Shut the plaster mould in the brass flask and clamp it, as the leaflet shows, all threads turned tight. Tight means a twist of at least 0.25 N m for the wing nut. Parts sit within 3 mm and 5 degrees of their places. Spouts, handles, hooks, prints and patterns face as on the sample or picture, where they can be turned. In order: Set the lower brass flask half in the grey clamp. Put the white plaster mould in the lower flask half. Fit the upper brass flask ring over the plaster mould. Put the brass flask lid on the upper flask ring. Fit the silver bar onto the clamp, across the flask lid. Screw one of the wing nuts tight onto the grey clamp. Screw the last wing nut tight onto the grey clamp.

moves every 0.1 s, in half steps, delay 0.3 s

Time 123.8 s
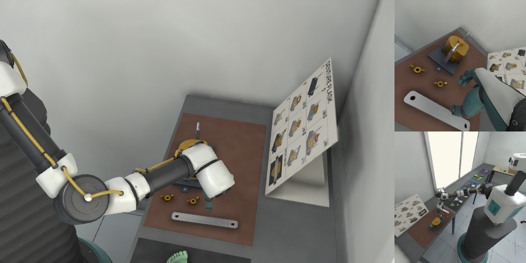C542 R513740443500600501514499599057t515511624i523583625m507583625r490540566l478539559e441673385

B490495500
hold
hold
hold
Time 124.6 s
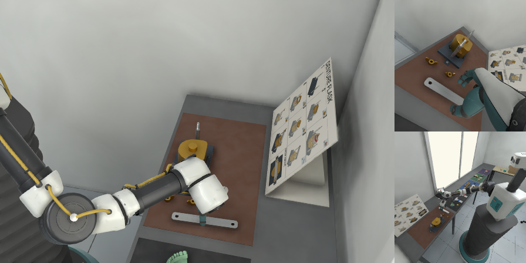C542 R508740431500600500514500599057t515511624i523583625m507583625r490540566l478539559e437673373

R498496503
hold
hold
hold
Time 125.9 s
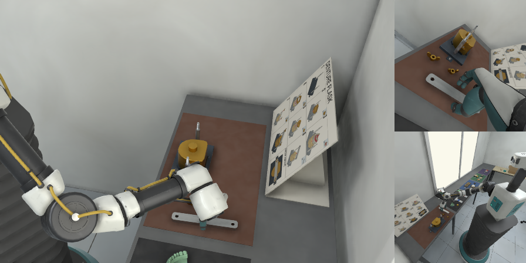C542 R509747430500600501514499599045t515516624i523577625m506576625r490540566l478539559e436677378

Rt501519496i499491499m500491498
Rt501508499i500495500m500497500r500500497l501501497
R498502499t499491502i500502501m500506502r500500502l500500502
R497502498497500501500t499493501i500492500m500503501r500500503
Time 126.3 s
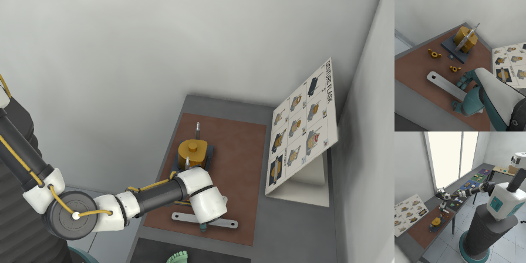C542 R509749430501600500514500599034t515523624i523573625m506571624r490540565l479539559e436678380

R497498498t500501500i500498499m500499500
R497498498t501511498i500495498m500493498r500500499l500500498
Rt501518496i499493498m499491498r500500497l501500497
R498496499t501515496
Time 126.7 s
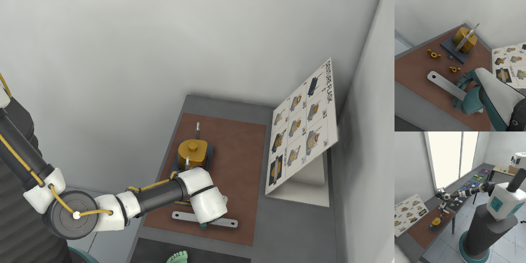C542 R509749431500600501514499599031t515525624i524571626m506571625r490540565l479539559e436678380

R498494499i499492499m500492498r500500497l501501497
R500488500500502500500t501513496i499491498m500491497r500500497
R500472500500508500500l500500498
R499450502500518500500t501515496r500500497l500500498
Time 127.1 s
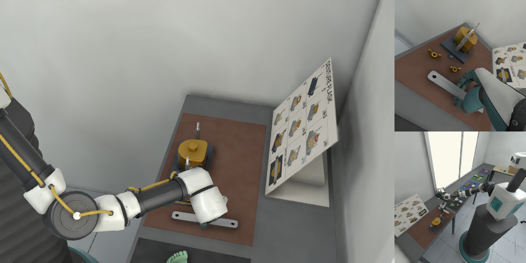C542 R509749430500600500514500599022t516531623i523568625m506568625r490540563l479539557e436678379

R498422503498528499500
R495402511498538499500r500501497l500501498
R493394526501546498500
R488402545503552499500
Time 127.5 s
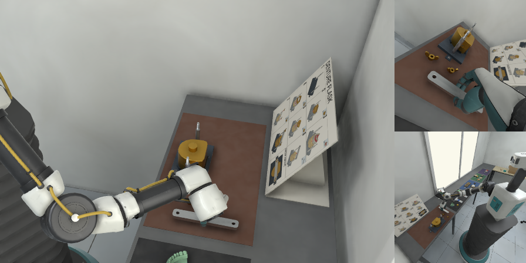C542 R509745430500600500520500598021t515530623i523567625m506567625r490540560l479540554e436676375

R485416567502558501500r499501499l500501499
R486432581500560500500
R487448594500560500500
R487458601500558500500r500502499
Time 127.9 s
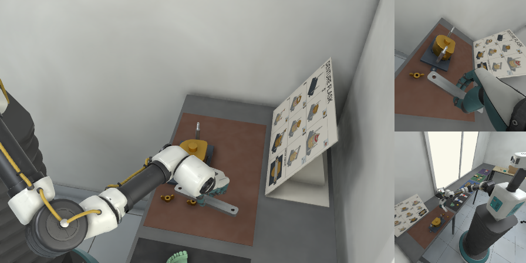C542 R508727434501600500548500588021t515531624i523567625m506567625r491541557l479541552e434668364

R484464606500558500500
R481466607500558500500
R479468606500558500500
R480470604499558502500
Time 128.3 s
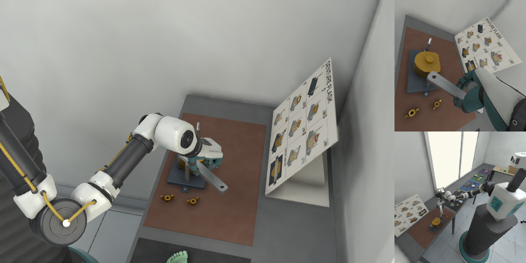C542 R505716452500600500579500561021t515531624i523567625m506567625r490542556l478542551e428686385

R481482600499558502500
R482496586497556501500
R486516562498550499500
R489528538499542497500
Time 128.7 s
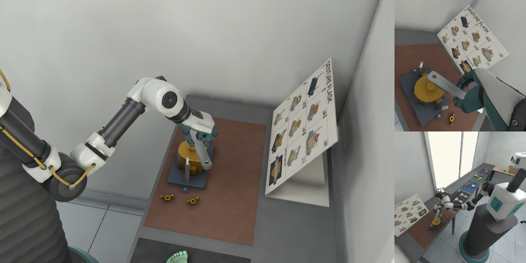C542 R502710472500600501597500524021t515530624i523567625m506567625r490543556l478542551e418695424

R494530517501530498500
R497522505500518500500
R498508499
hold
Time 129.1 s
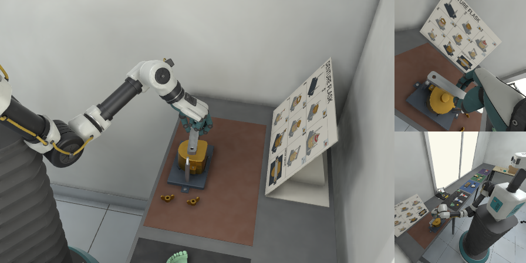C542 R500712485500600500600500492021t515530624i523567625m506567625r490543556l478542551e413691445

hold
hold
R497494501
hold
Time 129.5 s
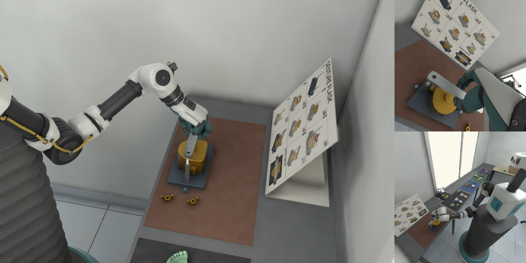C542 R500717486500600500598500481021t515530624i523567625m506567625r490543556l478542551e412691446

hold
R496500502
R495504504501498503500
hold
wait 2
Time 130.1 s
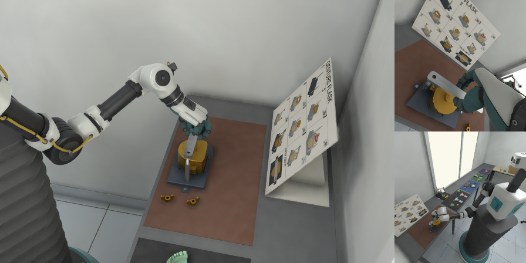C542 R499718486500600500598500481021t515530624i523567625m506567625r490543556l478542551e412691446

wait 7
R496500500
R496506500
R496510500
R497508501
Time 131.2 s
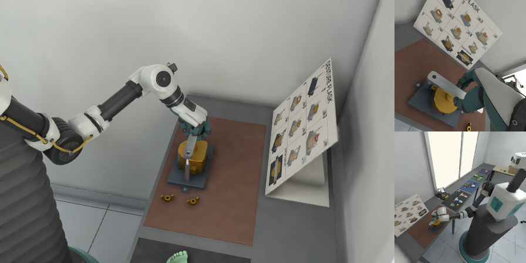C542 R499719487499600500598502482021t515530624i523567625m506567625r490543556l478542551e412691446

R498504499
R498498499
hold
hold
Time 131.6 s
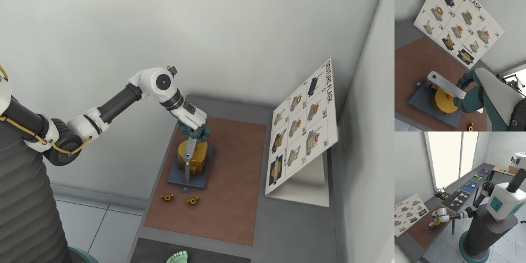C542 R499722487498600500598502482021t515530624i523567625m506567625r490543556l478542551e412691445

R497504501
R497516501
R496524500
R497520501
hold
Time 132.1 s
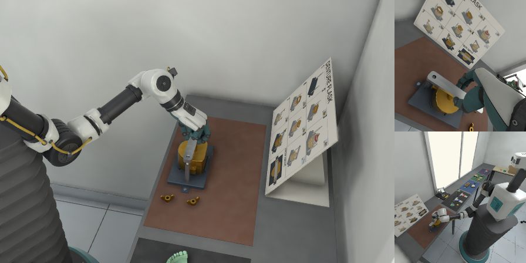C542 R499723487498600500598502482021t515530624i523567625m506567625r490543556l478542551e412691445

R498498499
hold
hold
R497496501t500508498i500496499m500496499
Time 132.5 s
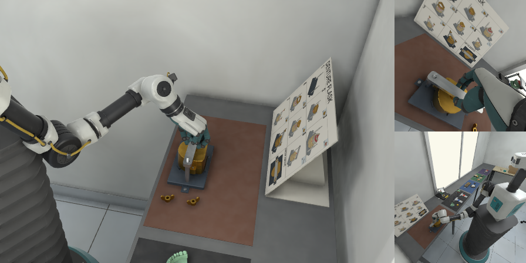C542 R499727487498600500598502482021t515530624i523567625m506567625r490543556l478542551e411692444

R497492501500498500500t500499500i500499500m500499500
R496478500500492500500t500498500i500502500m500502500
R496464495500482500500t500496500i500504500m500504500
R498456477498464499500t500489500i500511500m500511500r500499502l500499501
R498456458500448500500t500489500i500509500m500509500r500497503l500499504
R499464442500436500500t500491500r500499505l500499503
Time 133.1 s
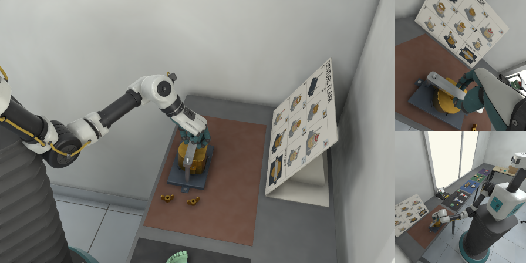C542 R499726487498600500599502484024t515528624i524568625m506567625r490543556l478542551e411692444

R499472435501432498500i500501500r500499503l501499505
R500482431501432498500
R500486431500430500500r500499505l501499504
R500492431500430500500
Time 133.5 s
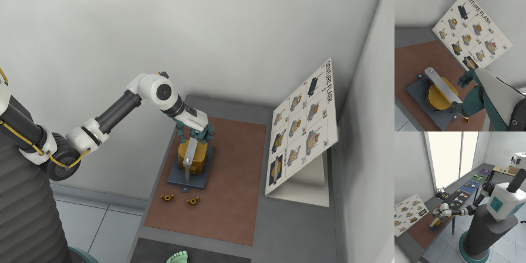C542 R499718479499600500599501517045t515518624i524578625m506577625r490541559l478540554e413695433

R499496432500432500500r500500504
R498502437502432501500
R498508444502432501500
R499518450502432501500
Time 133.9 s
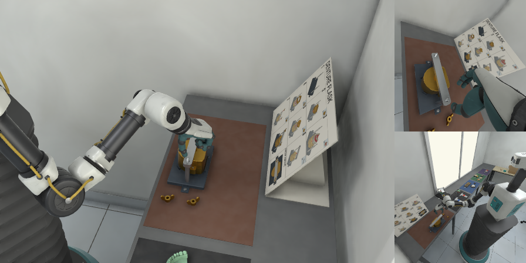C542 R500716467500600499583500556047t515516624i524578625m506578625r490540563l479539558e422694404

R501526458502434501500
R501536465502434501500
R502546475502434501500
R502556482500432500500
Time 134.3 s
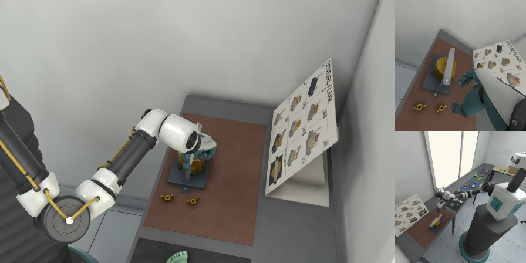C542 R500718453501600499542500591047t515516624i524578625m506578625r490540566l479539559e432680378

R499562490500434500500
R497560498500442500500
R497552501500452500500
R499538502500464500500
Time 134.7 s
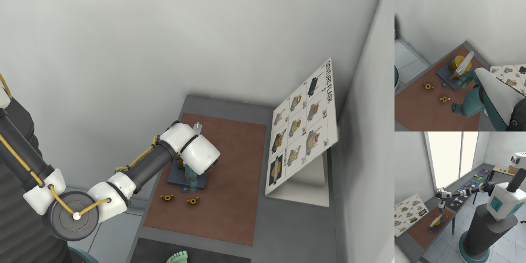C542 R500727447500600500497500600047t515516624i524578625m506578625r490540566l479539559e437677379

R497524501500476500500
R497510501
hold
hold
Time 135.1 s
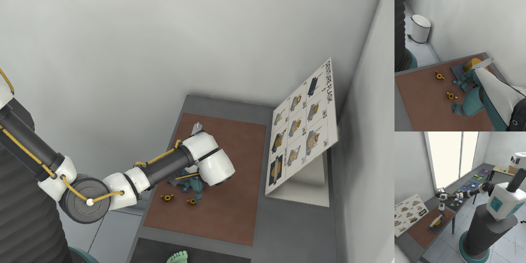C542 R500738447500600501466499594047t515516624i524578625m506578625r490540566l479539559e441680393

hold
hold
hold
hold
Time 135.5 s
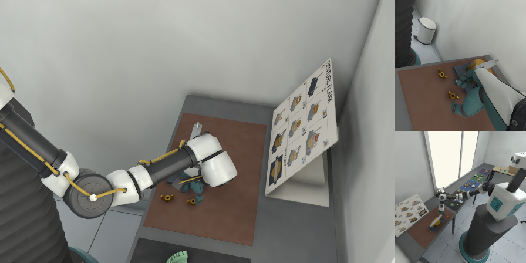C542 R500740447500600501459499591047t515516624i524578625m506578625r490540566l479539559e441680396

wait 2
R499508502t500505500i500496500m500496500
R498520503498498499500
R498530503i500496500m500496500
R496534502t500503500i500496500m500496500
R497528501500500500500t500503500i500496500m500496500
R497518501t500503500
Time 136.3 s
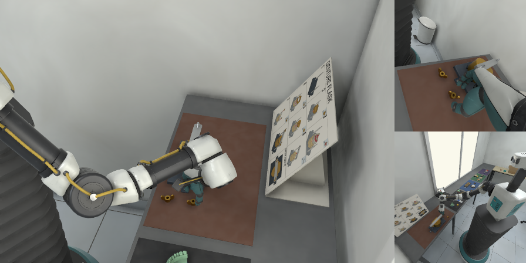C542 R500742447500600500459500591041t515519624i524575625m506575625r490540566l479539559e441681397

R498506499i500499500m500499500
Rt500507499i500497500m500497500r500500498l500500499
Rt500502500i500499500m500499500r499500500l500500501
Rt500508499i500496499m500496499r500500499l500500499
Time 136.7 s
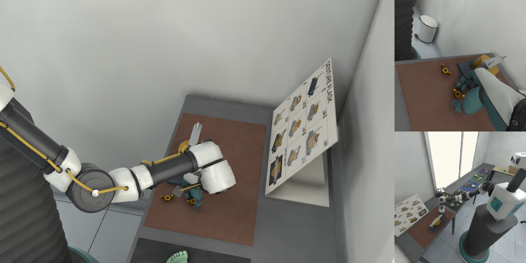C542 R500748447500600500458500591033t515522624i524570625m506570625r490540566l479539559e441682401

Rt499498500i500501500m500501500r500500501l500500501
Rt499508501i500490501m500489501
Rt500508501
Rt500502500i500497500m500498500
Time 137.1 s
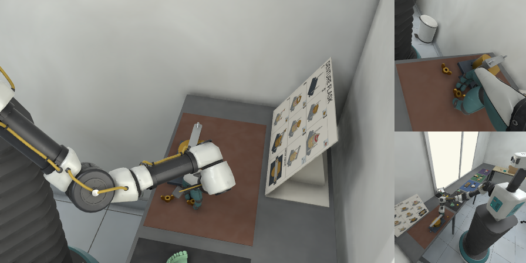C542 R500749447500600500458500591026t516527624i524568625m506568625r490540565l479539559e441682401

Rt501506498i499497498m500498498r500500499l501500499
Rt501510497i499496498m500495497r500500497l501500497
Rt501513496i499494498m500493497
Rt500507498i500496499m500496499r500500497l501500497
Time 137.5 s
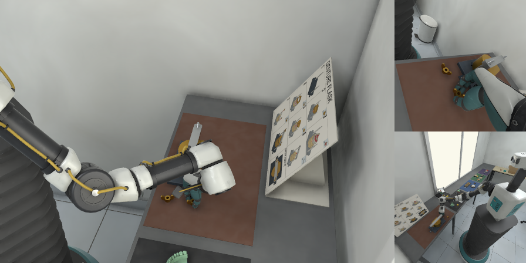C542 R500749447500600500458500591013t515533625i524560626m506560626r490540566l478539560e441682401

Rr500500497l501500497
R499488502500506500500
R499474502500516500500r500500497l500500498
R498454499500532500500
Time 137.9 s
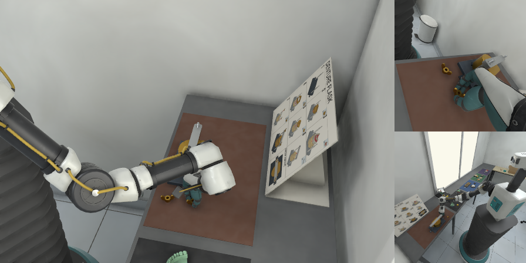C542 R500749447500600500458500591011t515535624i524560625m507560625r490540563l479539557e441682401

R497434498500546500500r500501497l500500498
R496424502500556500500
R496424507500560500500t501509498m499495498l500501498
R494430513500562500500t501510497i499496498r499501499
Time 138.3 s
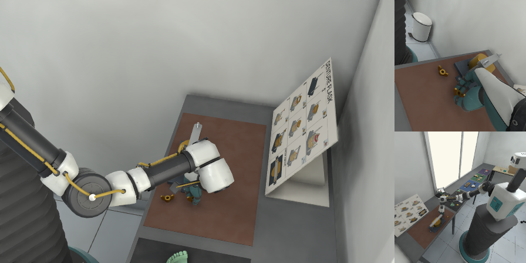C542 R501745447500600500469500595011t515534624i524560625m507561625r490540559l479539554e439682396

R492436519500562500500t501511496i499495498m499494497l500501499
R491444525502562501500m500494497r500501499l500501499
R490452530502562501500i499494499m500493497r500501499
R491458537500562500500t500510497l500501500
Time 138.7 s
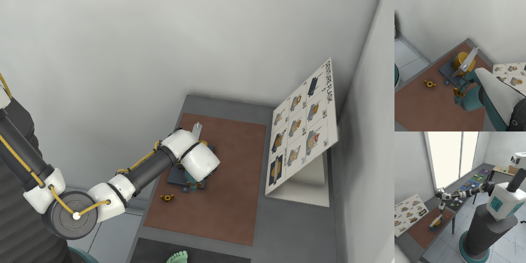C542 R500730448500600499509501600011t515535624i524560625m506560625r490541557l479540552e435679380

R490464541500562500500
R490470546500562500500
R488478545500562500500
R488482545498560499500
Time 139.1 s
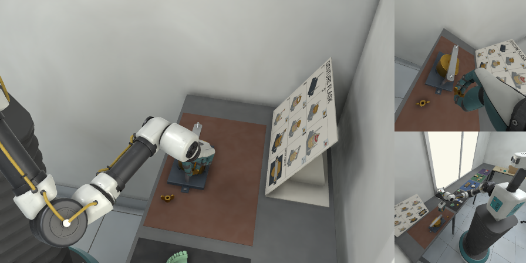C542 R499721454500600500549500587010t516535623i524559625m506560625r490542556l478541551e429683379

R490488541498560499500
R491496532497550501500
R492506519499538502500
R496508507500522500500
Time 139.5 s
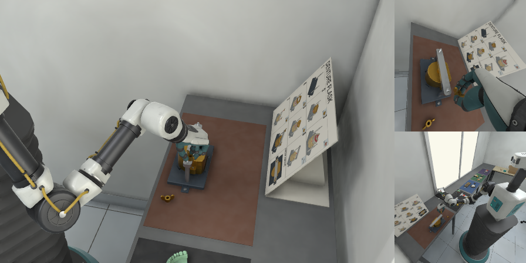C542 R497716462500600501581500558010t516535624i524559625m506560625r490542556l478542551e419694399

R499504502
R499500502498502499500
hold
hold
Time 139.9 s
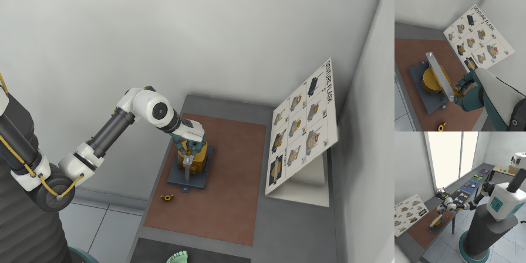C542 R495716467499600501594500535010t516535624i524559625m506560625r490542556l478542551e413698414

R497496501
hold
hold
R497498501
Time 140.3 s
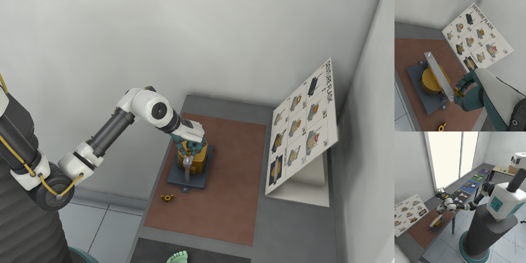C542 R496717467500600500594500533010t516535624i524559625m506560625r490542556l478542551e412698415

Rt499511497m500495498r500501499
hold
hold
hold
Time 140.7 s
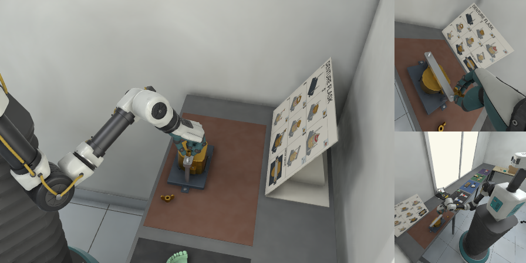C542 R496717467500600500594500533010t516535624i524559625m506560625r490542556l478542551e413698415

hold
R499498502
hold
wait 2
R496504502
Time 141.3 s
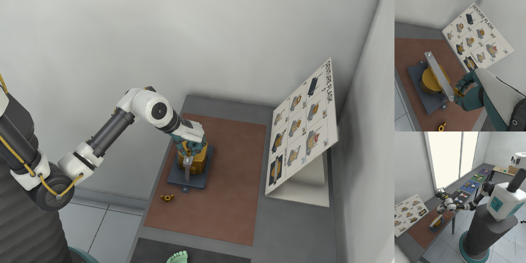C542 R496717467500600500594500533010t515535624i524559625m506560625r490543556l478542551e412698415

R493512503
R494514501
R497510501
R497508501
R497510501
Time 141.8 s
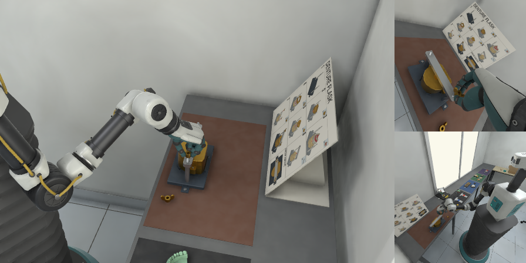C542 R495719467500600500594500533010t515535624i524559625m506560625r490543556l478542551e412698415

R497512501
R499512502
hold
hold
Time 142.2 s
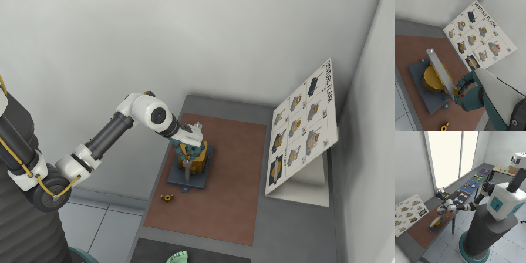C542 R495722467500600500594500533010t515535624i524559625m506560625r490543556l478542551e411699414

hold
R504494500t500506498i499497499m500497499
R509490501t501500500i500499500m500499500
R509490504t500498500i500502500m500502500
R508490510500498500500t500498500i500505500m500505500
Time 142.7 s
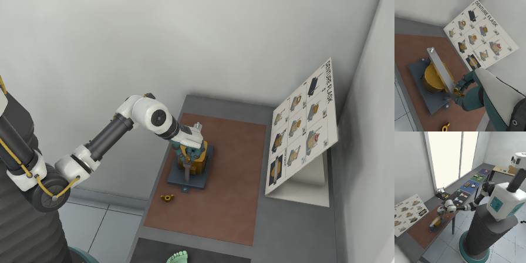C542 R495723467500600500594500533010t515535624i524559625m506560625r490543556l478542551e410699414

R505492522500494500500t499493499i500512500m500511500r500499502l500499501
R505492532500490500500t499489499i500514500m500513500r500497503l500500503
R512496536500490500500t500490498r500498506l500499503
R522498533500488500500t500495500r500499504l501498506
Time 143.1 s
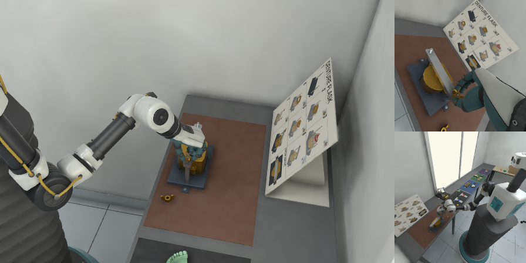C542 R496722467500600500594500533016t516529625i524559625m506560625r490543556l478542551e412698415

R532498521500488500500
R537496505501488498500t500502501r500500502l500500503
R534496488501488498500r500500502l500500502
R527498477500488500500t500507500r500500502
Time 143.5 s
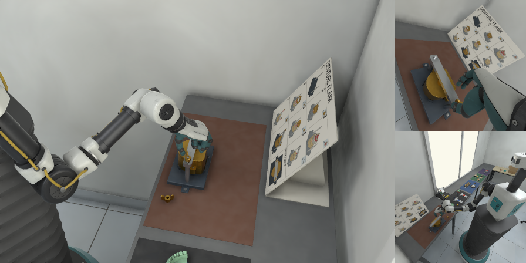C542 R499722474499600500592501540042t515518624i524574625m506574625r490540561l478540555e414697421

R516496468500488500500t499507499r500500502l501500501
R502496463500488500500t497506499r500500502
R483498463498488499500t495503499r500500502
R469500470498486499500
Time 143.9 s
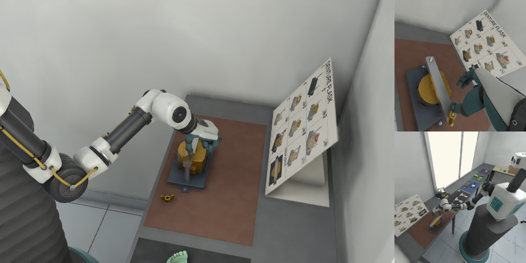C542 R506722473499600500588500547043t518517625i524574625m506574625r490540563l478539559e421695418

R459500483500486500500t496497500
R454498497500488500500t498494501
R457498515500488500500t499493501
R463498528500488500500t501492501
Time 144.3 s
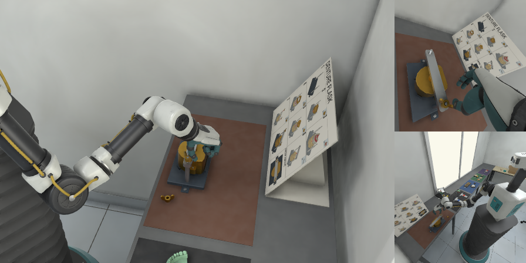C542 R506722467500600500584500553034t516526623i524574625m506574625r490540565l479539559e422694408

R478498538500488500500t503493501
R492498542500488500500t504495501
R509498541502488501500t505498501
R520498535502488501500t506501500
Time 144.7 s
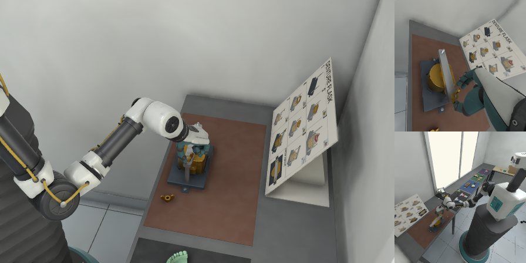C542 R497722468500600500579500562039t511521624i524574625m506574625r490540566l479539559e417696407

R532496521501488498500t505504500
R538496508501488498500t504506500
R536496492500488500500t502508500
R529496478500488500500t499509499
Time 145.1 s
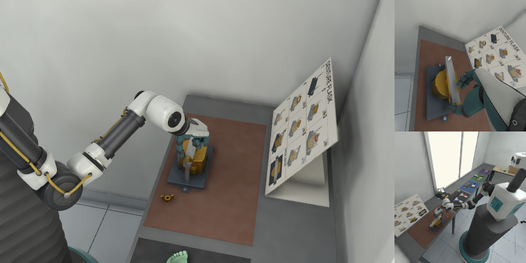C542 R498722475499600500573501568047t514513625i524574625m506574625r490540566l479539559e419696414

R515498467498488499500t497508499
R502498461499488497500t494506499
R486498462500488500500t493502499
R472500465500488500500t492499500
